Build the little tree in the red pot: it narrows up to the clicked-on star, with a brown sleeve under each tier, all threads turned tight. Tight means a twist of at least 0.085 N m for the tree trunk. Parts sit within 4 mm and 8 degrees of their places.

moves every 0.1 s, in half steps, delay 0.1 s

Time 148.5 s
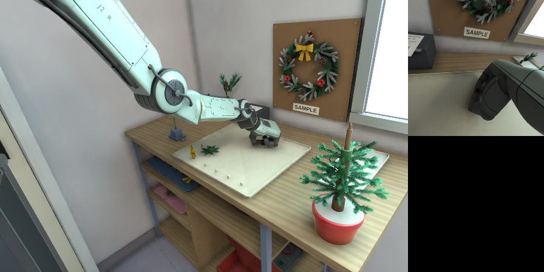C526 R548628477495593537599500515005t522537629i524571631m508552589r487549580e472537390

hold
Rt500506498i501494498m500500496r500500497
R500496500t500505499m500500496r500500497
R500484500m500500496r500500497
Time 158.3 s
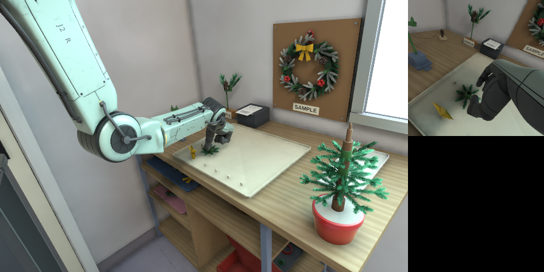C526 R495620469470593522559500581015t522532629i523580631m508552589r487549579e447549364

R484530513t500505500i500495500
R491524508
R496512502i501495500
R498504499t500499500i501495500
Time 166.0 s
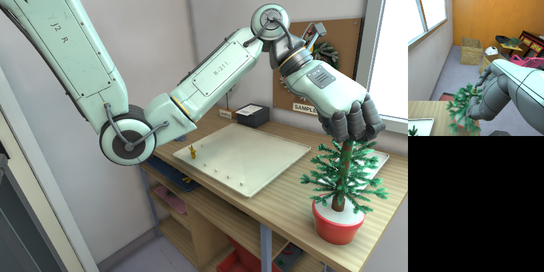C526 R566561361535593512533500406021t522528629i523584630m508553588r487548578e458548359

R456468485t500501500i500499500
R464476487t500502500i500498500
R479486491t500501500
R493496497t501500500i500499500
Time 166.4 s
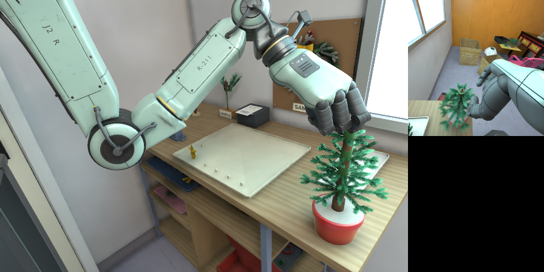C526 R557555357535593512533500406016t522531629i523580630m508553589r487548579e453549357

hold
R500500500t500502499i500497499m500500499r500500499
Rt500501500i500499500m500500501r500500501
Rt500500502i500501502
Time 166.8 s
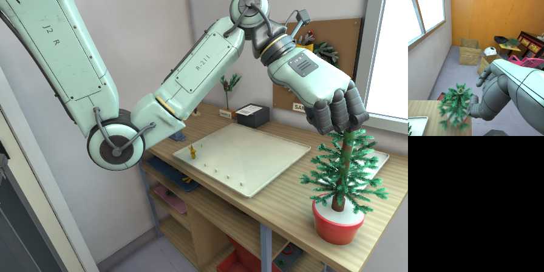C526 R557555357535593512533500406014t523532628i523579630m508553589r487549579e453549357

Rt500492511i498512513m499501511r500500501
Rt501478519i499526519m498515539
Rt499468518i503538515m499548555
Rt498465508i508531505m500563546
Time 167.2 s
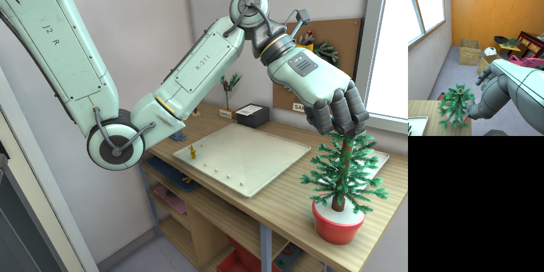C526 R557555357535593512533500406042t523517644i521600648m507558617r487548580e453549357

Rt498478501i507517500m500550520
Rt498489499i505505500m502525503
Rt498495499i503502500m502514499
hold
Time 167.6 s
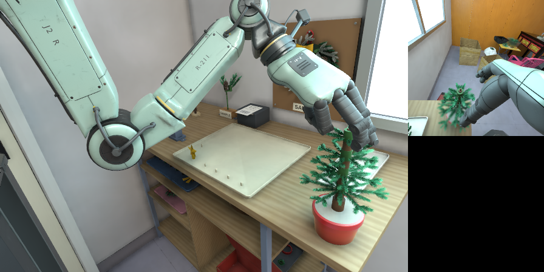C526 R557555357535593512533500406114t520488648i530625649m507618650r487548580e453549357

R499500502500498500500t500502501i501499500m500498500
R497494503499490502500t500506501i500496500m500490500
R496486505499480504500t500509501i500492500m500488500
R492474514498466506500t500511501i500491500m500489500
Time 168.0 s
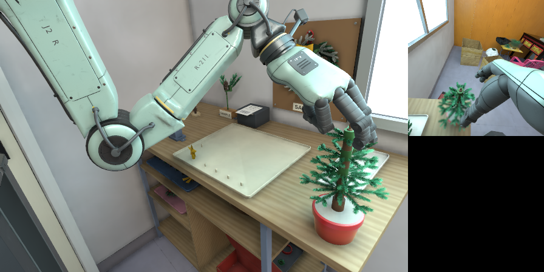C526 R557554358533593514538500408109t520491648i531621650m508616650r487548580e453549357

R487466526497454507500i500490500m500490500
R483466540494448508500t500506499i500490500m500489500
R480470553494444508500t500504498i500490500m500489500
R475474570492444507500t500507499i500490500m500489500
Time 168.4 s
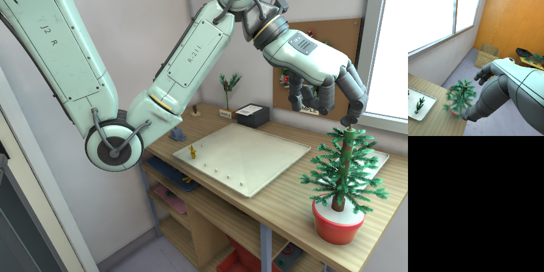C526 R553547365522596520568500427084t520502649i531608650m508603650r487548580e453549356

R471478584492446507500t500509500i500489500m500489500
R466482601492446507500t500510500i500489500m500489500
R461488612492446507500t500511500i500489500m500489500
R461492620492450504500t500511500i500489500m500495500
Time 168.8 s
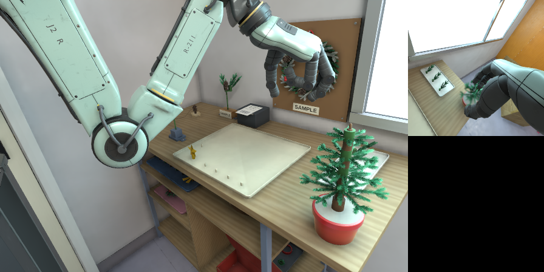C526 R544543388507598519594500465056t520514649i531592650m508587650r487548580e455548360

R459498621493456502500t500511500i500489500m500495500
R455506620495458503500t500510500i500495500m500496500
R450514616495458503500t500510500i500495500
R444522614494460501500t500502500i500498500r500500499
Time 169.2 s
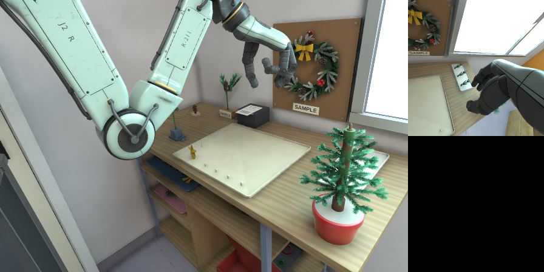C526 R536543410501599514600500494038t520526649i531583650m508582650r487548580e455548364

R438532609496462499500i500499500
R431544599494462501500t500501500i500499500
R427554591496464499500m500499500
R422564581497468500500t500507499i500497499m500497499r500500499
